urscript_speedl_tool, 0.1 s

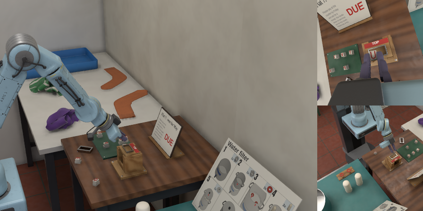R -149 840 1534, 60 74 31, 33 13 -94, 15. Base. Camera 991, 0 42 91, 100 1 0

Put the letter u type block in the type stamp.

speedl(in_tool([-0.032, 0.011, 0.054, -0.07, 0.08, -0.22]), a=5)
rq_move(237)
set_base([0.000, 0.000, 0.00])
